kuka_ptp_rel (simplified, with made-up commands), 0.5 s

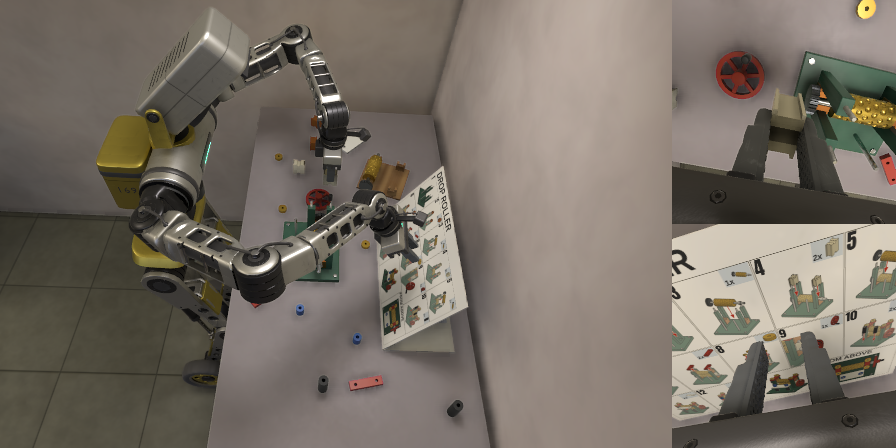R joints 111 35 -110 87 76 -61 -120, 623 -181 235, 60 -2 -80, -3 -100 0, 29. L joints 109 28 -99 102 -74 87 72, 416 81 211, 0 0 -100, 1 -100 0, 22. Torso joints 444. Base. Camera 393 -799 1166, 4 59 -80, 100 2 6

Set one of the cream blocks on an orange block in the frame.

R: PTP_REL {A1 0.00, A2 -0.06, A3 0.00, A4 -0.04, A5 0.00, A6 -0.02, A7 0.01}
L: PTP_REL {A1 -1.61, A2 -10.05, A3 0.56, A4 -2.41, A5 -0.51, A6 -2.24, A7 7.44}
L: GRIP(12.3)
